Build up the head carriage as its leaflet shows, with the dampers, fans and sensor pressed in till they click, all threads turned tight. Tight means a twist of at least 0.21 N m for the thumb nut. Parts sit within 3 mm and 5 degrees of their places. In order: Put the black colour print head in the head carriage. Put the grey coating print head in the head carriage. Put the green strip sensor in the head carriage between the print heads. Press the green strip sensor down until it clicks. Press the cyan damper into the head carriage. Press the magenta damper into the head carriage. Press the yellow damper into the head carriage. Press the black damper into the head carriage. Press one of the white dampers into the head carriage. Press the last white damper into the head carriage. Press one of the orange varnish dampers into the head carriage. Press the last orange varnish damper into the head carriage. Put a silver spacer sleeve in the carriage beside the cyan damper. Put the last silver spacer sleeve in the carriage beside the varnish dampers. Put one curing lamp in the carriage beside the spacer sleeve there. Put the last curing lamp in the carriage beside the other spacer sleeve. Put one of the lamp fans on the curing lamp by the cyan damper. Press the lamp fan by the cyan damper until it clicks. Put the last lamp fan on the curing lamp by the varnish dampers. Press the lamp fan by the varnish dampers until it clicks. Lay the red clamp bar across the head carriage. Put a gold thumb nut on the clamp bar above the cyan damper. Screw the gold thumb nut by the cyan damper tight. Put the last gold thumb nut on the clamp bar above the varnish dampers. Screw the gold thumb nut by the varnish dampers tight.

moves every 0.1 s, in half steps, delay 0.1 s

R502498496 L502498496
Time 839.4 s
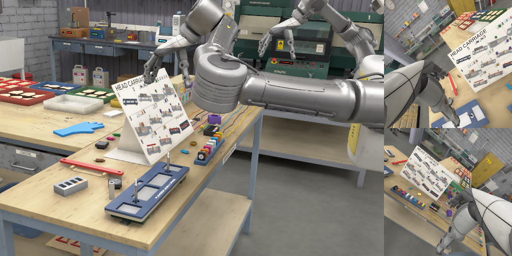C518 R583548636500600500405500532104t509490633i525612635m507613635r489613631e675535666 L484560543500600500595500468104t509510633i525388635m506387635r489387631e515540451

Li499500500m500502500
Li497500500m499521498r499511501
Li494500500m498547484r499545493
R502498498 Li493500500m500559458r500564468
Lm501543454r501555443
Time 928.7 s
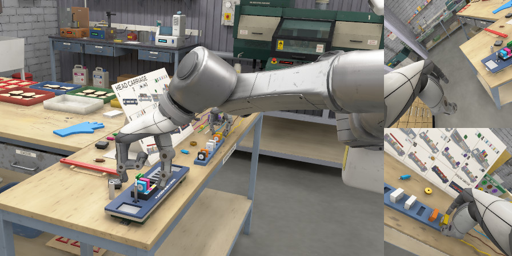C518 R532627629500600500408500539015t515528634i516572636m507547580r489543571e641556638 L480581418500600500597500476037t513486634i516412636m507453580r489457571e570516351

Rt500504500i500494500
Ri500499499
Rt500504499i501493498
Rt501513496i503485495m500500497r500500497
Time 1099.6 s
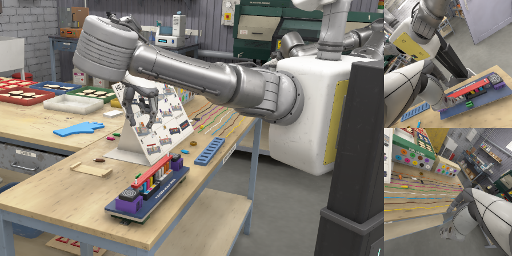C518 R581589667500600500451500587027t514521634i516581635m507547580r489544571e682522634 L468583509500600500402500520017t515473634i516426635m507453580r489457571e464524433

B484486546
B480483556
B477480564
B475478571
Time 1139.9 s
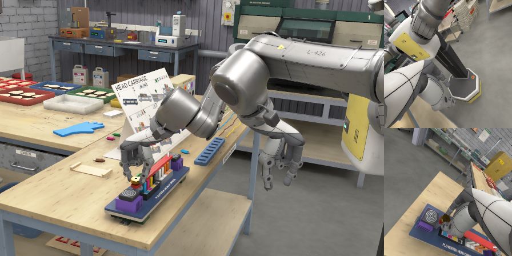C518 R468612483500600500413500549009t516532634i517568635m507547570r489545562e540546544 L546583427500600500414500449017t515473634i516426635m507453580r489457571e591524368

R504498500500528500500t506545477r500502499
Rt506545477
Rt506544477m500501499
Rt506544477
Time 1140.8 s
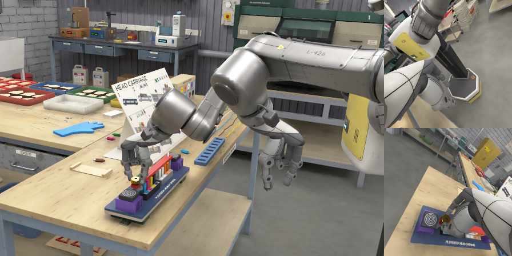C518 R468612483500600500421500562012t515530634i518570636m507548568r489547560e542547539 L546583427500600500414500449017t515473634i516426635m507453580r489457571e591524368

Rt500500499
Rt500498500i500502500
Rt499493500i500506500m500499503r500499503
Rt499492500i499510499m500500506r500499506
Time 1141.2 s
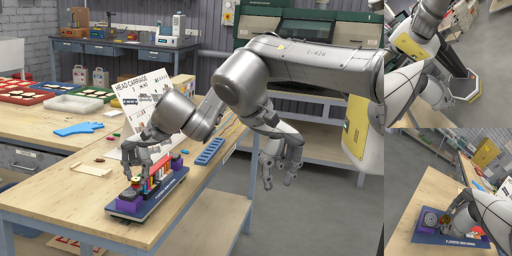C518 R468612483500600500422500562016t515528634i518573636m507548569r489546561e542547539 L546583427500600500414500449017t515473634i516426635m507453580r489457571e591524368

Rt499495500i498507500m499500508
Rt500499500i499502500m499500507r500499506
Ri499498500m499500506r500498505
Rr500498504
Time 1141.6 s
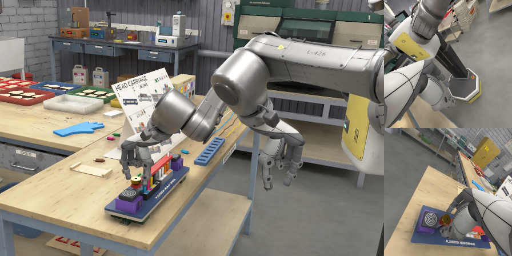C518 R468612483500600500422500562023t514523634i517579635m507547578r489545569e542547539 L546583427500600500414500449017t515473634i516426635m507453580r489457571e591524368

Rt500501500m500500502
Rr500500501
Rm500500501
R502498502500498500500
R502498502500488500500
R504498504500478502500
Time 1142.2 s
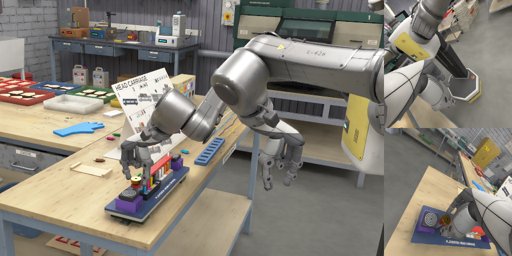C518 R468612483500600500420500560022t514524634i516578635m507547580r489544571e542547540 L546583427500600500414500449017t515473634i516426635m507453580r489457571e591524368

R504496504500476502500
R504496504500478500500
hold
hold
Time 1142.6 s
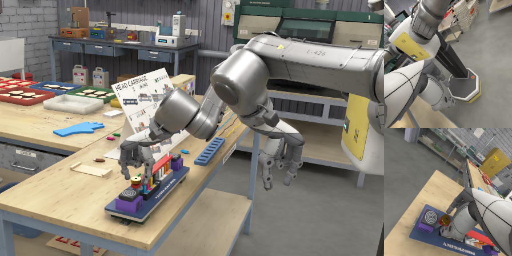C518 R468612483500600500412500548022t514524634i516578635m507547580r489544571e540545546 L546583427500600500414500449017t515473634i516426635m507453580r489457571e591524368

hold
Rt501503500i500497500
R502498502t501504500i500496500
R502498502500498500500t501504500i500496500
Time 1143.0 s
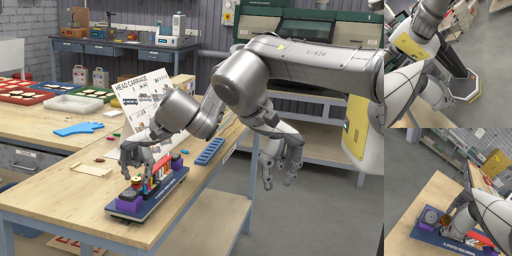C518 R468612483500600500412500548019t515526634i516576635m507547580r489544571e540545546 L546583427500600500414500449017t515473634i516426635m507453580r489457571e591524368

Rt501504500i500496500
Rt501504500i500496500
Ri500496500
Rt501504500i500496500
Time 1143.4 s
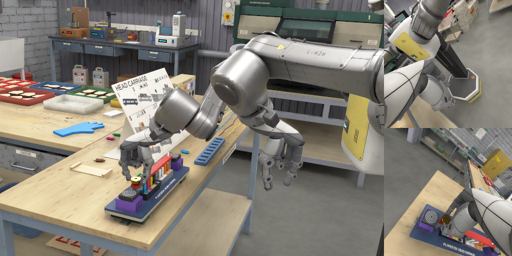C518 R468612483500600500412500547013t515530634i517572635m507547580r489544571e540545546 L546583427500600500414500449017t515473634i516426635m507453580r489457571e591524368

Rt500499500i500496500
Ri500495500
Rt501509498i501492498
Rt503527491i504476490m500500497r500500498
Rt505542481i507462480r500500497
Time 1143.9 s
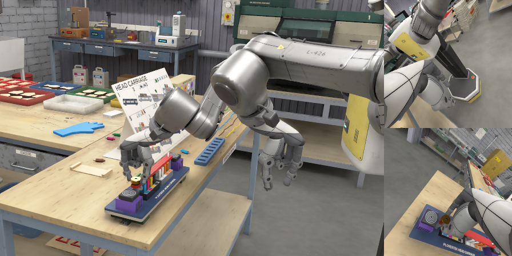C518 R468612483500600500412500547011t515531634i517569635m507547580r489544571e540545546 L546583427500600500414500449017t515473634i516426635m507453580r489457571e591524368

Rt506545478i508459477m500500496r500500497
Rt506544478m500500497r500500497
Rt506544478i508459477m500500497r500500497
Rt505543478m500500497r500500497
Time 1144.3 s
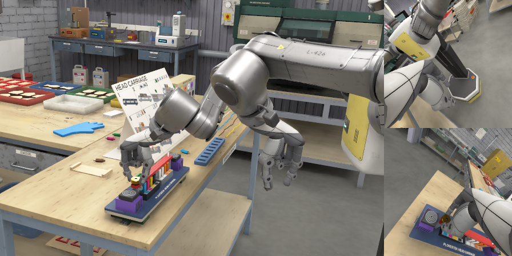C518 R468612483500600500412500547008t516533634i517568635m507547576r489544567e540545546 L546583427500600500414500449017t515473634i516426635m507453580r489457571e591524368

Rt505543478m500500497r500500497
Rt505543478m500500497r500501497
Rt505543478m500500497r500501497e500520494
Rt505543478m500500497r500501497e498534500
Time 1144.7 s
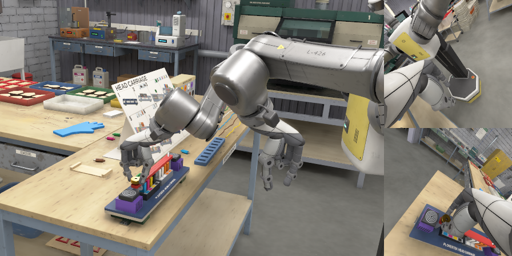C518 R468612483500600501412500547008t516533634i517568635m507547572r489544563e540546546 L546583427500600500414500449017t515473634i516426635m507453580r489457571e591524368

R504498502498510500500t505543478m500500497r500501498
R504498502500528500500t505543478m500501498e514506455
R504496502500540500500t505543478m500501498r499502499
R504496500500544500500t506544478
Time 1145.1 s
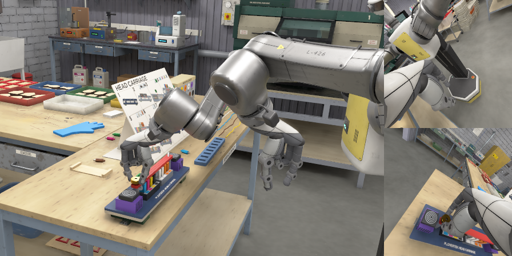C518 R468612483500600500418500557009t516533634i517568635m507548569r489546561e541549541 L546583427500600500414500449017t515473634i516426635m507453580r489457571e591524368

R504498500500536500500t505544478
Rt506544477
Rt506544478
Rt505542478
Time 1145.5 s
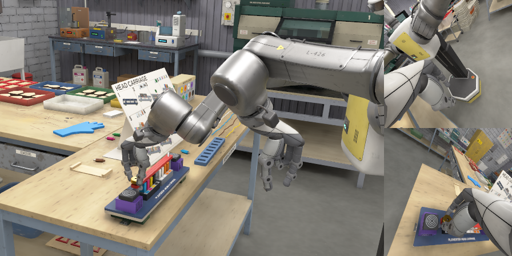C518 R467612482500600500430500571008t516534633i517568635m507548568r488547560e544551534 L546584427500600500414500449017t515473634i516426635m507453580r489457571e591524368

R510496509500502500500t505541479
Rt505541479
Rt505541479
R508496506t502523492i503477491
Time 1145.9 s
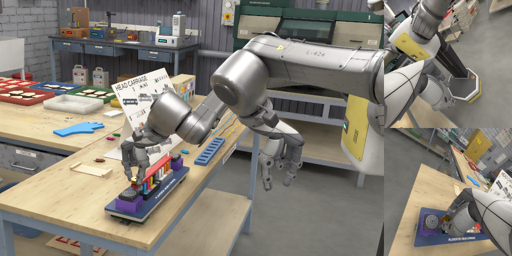C518 R467612482500600500431500572008t516534633i517568635m507548568r488547560e544551533 L546583427500600500414500449017t515473634i516426635m507453580r489457571e591524368

R506496506t500499500i500499500e507518484
R506498504i500501500e509522484
R506498504
R506498504t500501500i500501500
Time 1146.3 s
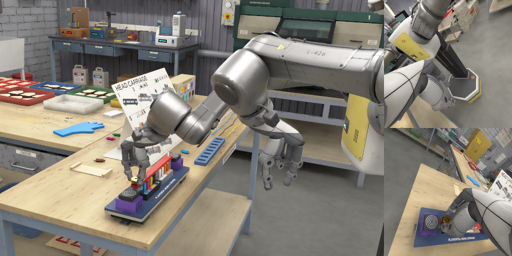C518 R467612482500600500431500572012t515531634i517570635m507548568r488547560e545553532 L546583427500600500414500449017t515473634i516426635m507453580r489457571e591524368

R508498506
R508498508500494500500t499497499i500504500m500500501e494486506
R506498506500486500500t499492500i500509500m500499506r500498505e491478516
R506496506500474500500t498491500i499509500r500499505
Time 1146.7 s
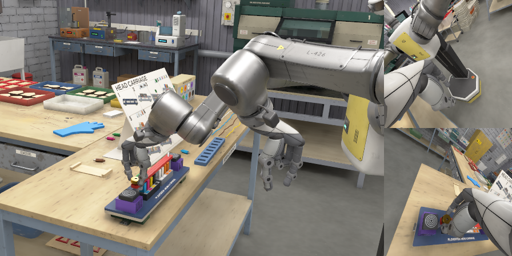C518 R468612483500600500428500569017t515528634i517575635m507548569r488547561e543550536 L546583427500600500414500449017t515473634i516426635m507453580r489457571e591524369

R504498504500464500500t499494500i499504500m500500506r501499506
R502498502500454500500t500499500i499499500m500500507r501499506
R504498502498448500500i500497500
R504498502498450500500t500502500m500500502r500498504
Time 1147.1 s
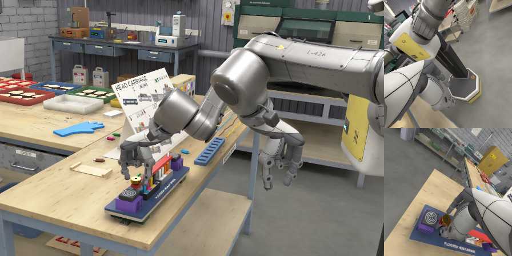C518 R468612483500600501410499544023t514523634i516578635m507547578r489545569e539547548 L546583427500600500414500449017t515473634i516426635m507453580r489457571e591525369

R504498504498454500500m500500502
R502498502500464500500
R502496502500474500500e497494522
R502498502498484500500
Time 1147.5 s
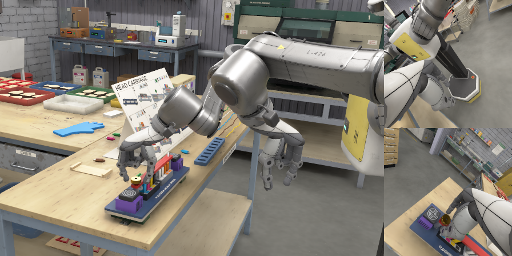C518 R468612483500600501402499518022t514524634i516577635m507547580r489543571e538546556 L546583427500600500414500449017t515473634i516426635m507453580r489457571e591524368

R504498502
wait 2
Ri500498500
Rt501504500i500495500
R502498504
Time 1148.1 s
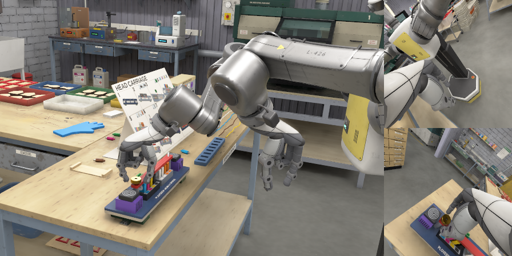C518 R468612483500600500401500515021t514524634i517577635m507547580r489543571e537545558 L546583427500600500414500449017t515473634i516426635m507453580r489457571e591524368

Ri500495500
Rt501503501i500495500
Ri500495500
Rt501503500i500495500
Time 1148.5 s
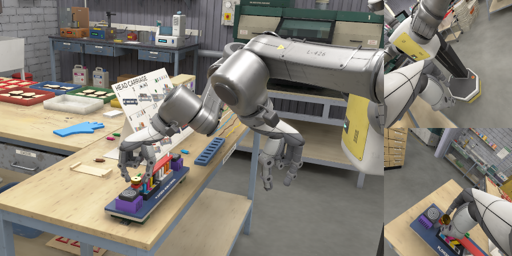C518 R468612483500600500401500515014t515529634i517571636m507547580r489543571e537545558 L546583427500600500414500449017t515473634i516426635m507453580r489457571e591524368

Ri500499500
Rt502518495i503483494m500500499r500500499
Rt504534487i506467485m500500497r500500497
Rt506545478i509456475
Rt506544478m500500496r500500497
Rt505544478m500500497r500500497
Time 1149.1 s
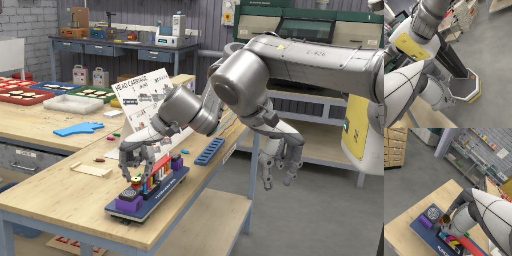C518 R468612483500600500401500515009t516532634i516568635m507547577r489543568e537545558 L546583427500600500414500449017t515473634i516426635m507453580r489457571e591524368

Rt505543478m500500497r500500497
Rt505543478m500500497r500500497
Rt505543478i509456475m500500497r500501497
Rt505543478m500500497r500501497
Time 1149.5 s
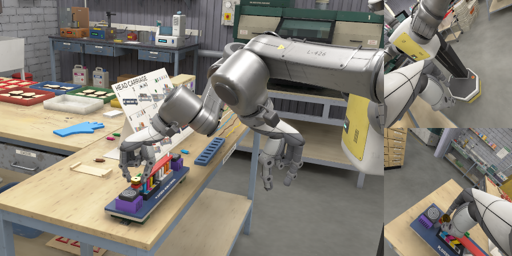C518 R468612483500600500401500515009t516533634i516569635m507547573r489543565e537545558 L546583427500600500414500449017t515473634i516426635m507453580r489457571e591524368

Rt505543479m500500497
Rt505543479m500500497r500501498
Rt505543479m500500497
Rt505543478m500501498r500501499
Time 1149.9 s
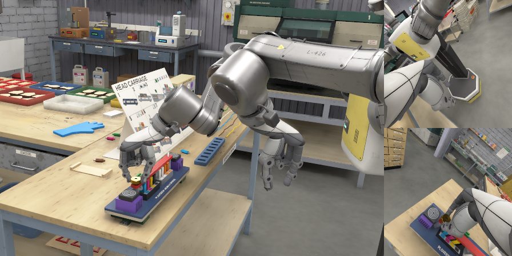C518 R468612483500600500401500515009t516533634i517569635m507547570r489545562e537545558 L546583427500600500414500449017t515473634i516426635m507453580r489457571e591524368

R502496502500502500500t505543478r500502499
R502496502500516500500t505543479m500501499
R502498502500532500500t505543479
R502498502500540500500t505543478
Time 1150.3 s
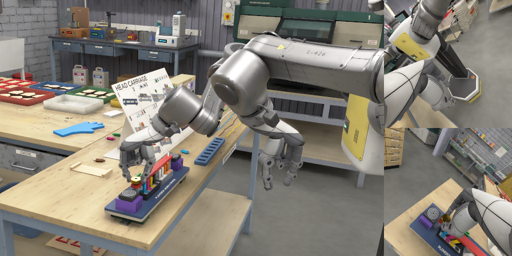C518 R468612483500600500403500523009t516533634i517568635m507548568r489547560e538546554 L546583427500600500414500449017t515473634i516426635m507453580r489457571e591524368

R502496500500540500500t505543478
R502496500500526500500t505543478
Rt505543479
Rt505543479
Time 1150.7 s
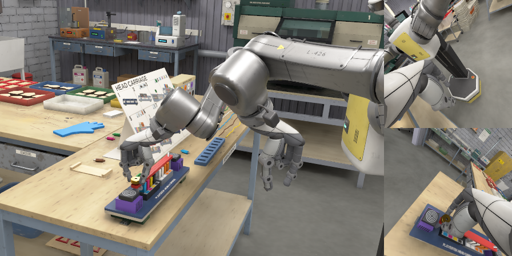C518 R468612483500600500410500544009t516533634i518567635m507549568r489547560e539548549 L546583427500600500414500449017t515473634i516426635m507453580r489457571e591524368

R502496502500502500500t505543479
Rt505543478
Rt505543478
R504496502500504500500t505543478
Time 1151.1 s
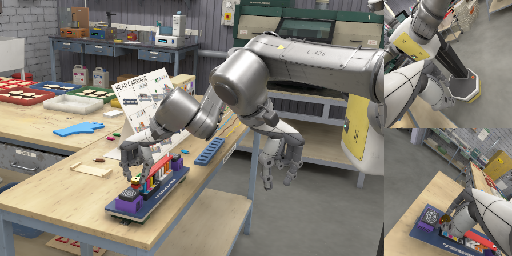C518 R468612483500600500410500544009t516533634i518567635m507549568r489547560e539548548 L546583427500600500414500449017t515473634i516426635m507453580r489457571e591524368

R504496502500520500500t505543478
R502496502500536500500t505543478
R502496502500544500500t505543478e522514429
R504498502502542502500t505544478i507458476
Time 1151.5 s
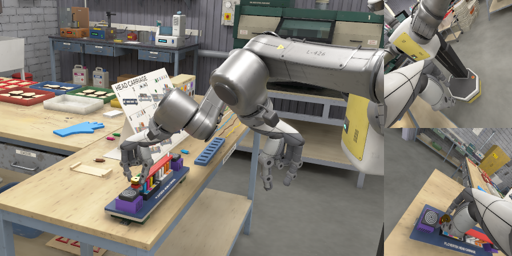C518 R468612483500600499418501558009t516532634i518567635m507549568r489547560e541549541 L546583427500600500414500449017t515473634i516426635m507453580r489457571e591524368

R504498502502528502500t506544478
Rt506544478
Rt505542479
Rt505541479
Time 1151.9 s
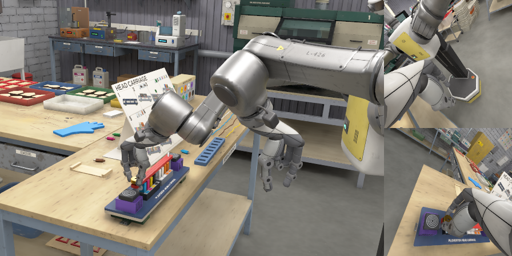C518 R467612482500600500428500570007t516534633i518567635m507549568r489547560e544550535 L546584427500600500414500449017t515473634i516426635m507453580r489457571e591524368

R506496506500500500500t505541479
Rt505541479
Rt505541479
Rt505541479
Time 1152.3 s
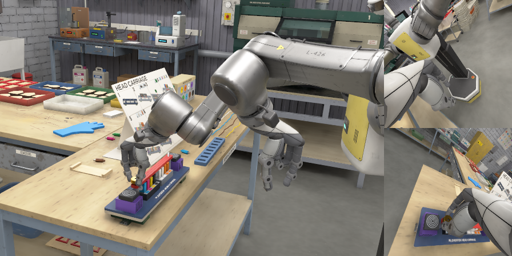C518 R467612482499600500429500570007t516534633i518567635m507549568r489547560e544551534 L546583427500600500414500449017t515473634i516426635m507453580r489457571e591524368

Rt504536484i506463481
Rt501516495i502483494
Rt500499500i500501500
R508496506
Ri500501500
Rt500500499
Rt500499500i500501500
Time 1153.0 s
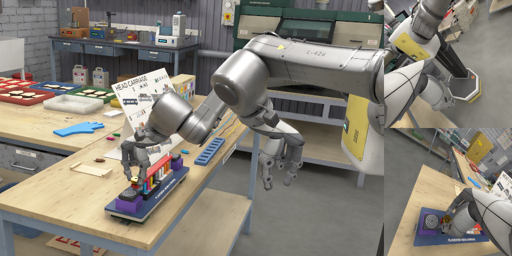C518 R468612482499600500429500570012t515531634i518570635m507549568r489547560e544550534 L546583427500600500414500449017t515473634i516426635m507453580r489457571e591524369

Rt499494500i500505500m500499503r500499502
Rt498490500i499511500m500499506r500498506
Rt498489500i499513500m500499506r500497507
Rt499494500i499507500m500500507r500498507
